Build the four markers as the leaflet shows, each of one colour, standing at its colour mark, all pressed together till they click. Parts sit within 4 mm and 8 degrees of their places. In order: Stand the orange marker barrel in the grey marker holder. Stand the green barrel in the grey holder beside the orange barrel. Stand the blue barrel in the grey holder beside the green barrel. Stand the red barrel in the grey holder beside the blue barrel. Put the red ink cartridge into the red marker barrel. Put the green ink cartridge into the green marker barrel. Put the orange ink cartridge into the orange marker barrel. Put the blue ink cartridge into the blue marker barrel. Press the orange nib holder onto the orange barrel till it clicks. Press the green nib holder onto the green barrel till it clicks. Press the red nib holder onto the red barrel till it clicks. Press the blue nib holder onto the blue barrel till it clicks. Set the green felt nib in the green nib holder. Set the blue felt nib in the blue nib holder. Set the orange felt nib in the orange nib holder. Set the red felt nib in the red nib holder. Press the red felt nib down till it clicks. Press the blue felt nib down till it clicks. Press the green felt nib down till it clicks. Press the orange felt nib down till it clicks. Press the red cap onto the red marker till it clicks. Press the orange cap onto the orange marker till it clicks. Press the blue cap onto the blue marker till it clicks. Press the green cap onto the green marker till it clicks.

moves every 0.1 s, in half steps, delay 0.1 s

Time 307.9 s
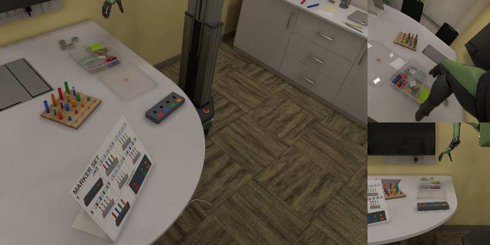C544 R418744730500600500428500431096t515488623i521606624m504606625r487607622e419634782

hold
Rm500498500
Ri498500500m500481499r500489501
Ri496500500m500456485r500458494
Ri495500500m502445462r502437467
Rm502459456r503449447
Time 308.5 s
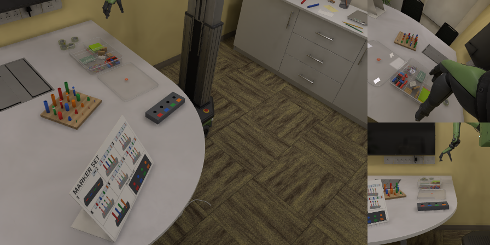C544 R418744730500600500428500431086t515488623i518605624m504572617r487577620e419634782

Ri498500500m502483469r502478457
Rm501496487r501496479
Rm500499494r500499493
Rm500500496r500500495
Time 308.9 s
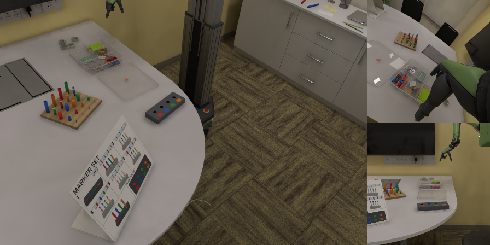C544 R418744730500600500428500431072t515488623i516605624m506544578r490539570e419634782

Rm500500497 B503500504
B512500515
B525501531
R495502490 B536501546
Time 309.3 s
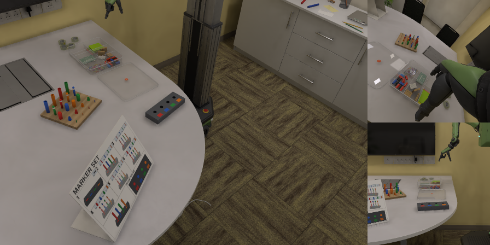C544 R416744725500600499430499429072t515488623i515605624m506544575r490540566e417634779

B545502556
B552503565
B556504570
B557504570
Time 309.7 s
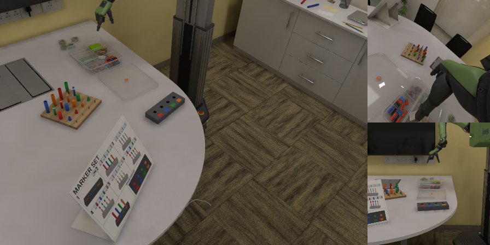C544 R409744686500600500444500417072t515488623i515605624m506544575r490540566e401633744

B555503566
B551503561
B543502554
B534502541
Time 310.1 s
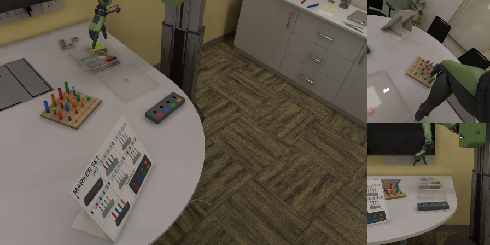C544 R409744643500600500462500408072t515488623i515606624m506544575r490540566e390633697

B523501527
B510501512
R499498510
hold
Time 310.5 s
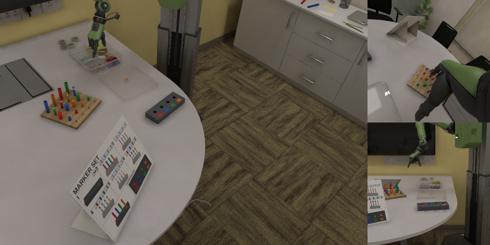C544 R412745628500600501468501405072t515488623i515606624m506544575r490540566e389633675

hold
R501500496
hold
hold
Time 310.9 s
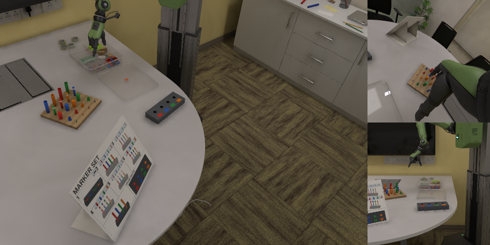C544 R411744629500600500468500405072t515488623i515606624m506544575r490540566e388634677

hold
hold
hold
B500500500
